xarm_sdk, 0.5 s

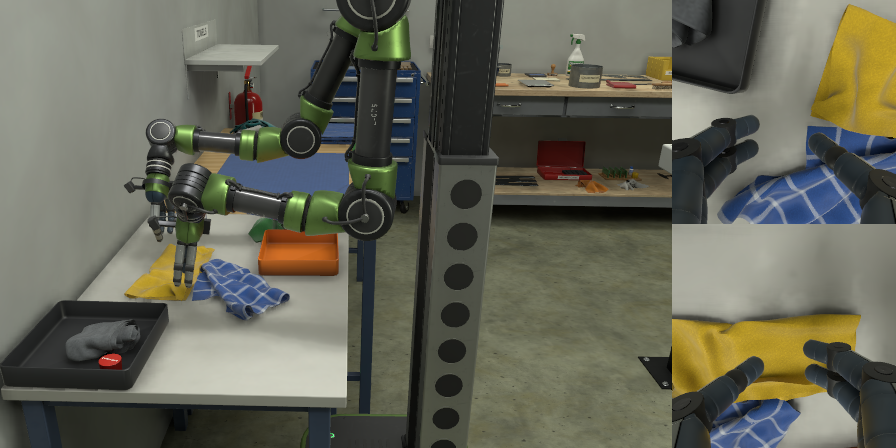R 581 -133 92, 0 0 -100, -4 -100 0, 33, tips 0 -26 145, 12 25 147, -12 25 147. L 471 98 89, 17 0 -98, 12 -99 2, 42, tips 0 30 145, 12 -29 147, -12 -29 147. Base. Camera 141 1305 686, 0 -93 -37, -100 -1 1
right.set_servo_cartesian([581.1, -132.5, 91.8, 179.8, -0.2, -2.2])
right.set_gripper_position(226)
right.move_thumb(0.0, -25.8, 145.3)
right.move_index(11.5, 24.6, 146.6)
right.move_middle(-11.5, 25.0, 146.5)
left.set_servo_cartesian([471.1, 98.1, 88.7, 178.7, -9.9, 7.3])
left.set_gripper_position(281)
left.move_thumb(0.0, 29.8, 145.4)
left.move_index(11.5, -29.0, 147.0)
left.move_middle(-11.5, -29.0, 146.8)
base.move(0.0, 0.0, 0.0)

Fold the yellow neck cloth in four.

right.set_servo_cartesian([581.0, -132.7, 67.0, 179.8, -0.2, -2.2])
right.set_gripper_position(228)
right.move_thumb(0.0, -25.3, 145.8)
right.move_index(11.5, 24.7, 146.6)
right.move_middle(-11.5, 25.4, 146.5)
left.set_servo_cartesian([470.7, 98.0, 64.1, 178.7, -9.9, 7.3])
left.move_thumb(0.0, 29.9, 145.4)
left.move_index(11.5, -29.2, 146.9)
left.move_middle(-11.5, -29.1, 146.8)
base.move(0.2, 0.0, 0.0)
